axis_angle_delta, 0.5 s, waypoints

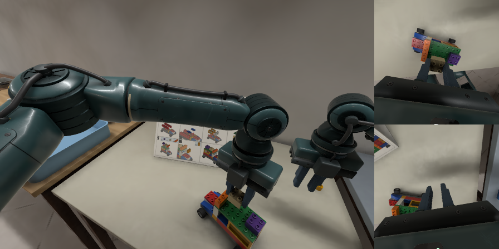R 342 -332 151, 0 0 -100, -49 -87 0, 21. L 318 -143 164, -1 0 -100, -78 -63 1, 30. Base. Camera 118 -8 490, 84 -7 -53, -8 -100 0

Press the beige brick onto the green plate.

right position: 0.0 0.0 0.0
left position: 0.0 -0.8 -2.6; rotation: -0.07 0.01 -1.00 3.3; gripper: 0.0
base: 0.0 0.0 0.0
